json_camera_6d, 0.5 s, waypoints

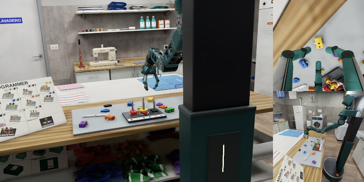R 86 -24 1629, 5 97 23, 51 18 -84, 49, tips 0 -33 153, 28 16 152, -28 16 152. Base. Camera 473, -5 -97 -23
{"arm": {"position": [0.086, -0.024, 1.629], "rotation": [0.862, -0.161, 0.482, 0.505, 0.178, -0.844], "gripper": 0.049, "thumb": [0.000, -0.033, 0.153], "index": [0.028, 0.016, 0.152], "middle": [-0.028, 0.016, 0.152]}, "base": [0.000, 0.000, 0.000]}

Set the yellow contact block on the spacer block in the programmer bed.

{"arm": {"position": [0.090, 0.036, 1.644], "rotation": [0.861, -0.161, 0.482, 0.506, 0.179, -0.844], "gripper": 0.049, "thumb": [0.000, -0.033, 0.153], "index": [0.028, 0.017, 0.152], "middle": [-0.029, 0.017, 0.153]}, "base": [0.000, 0.000, 0.000]}
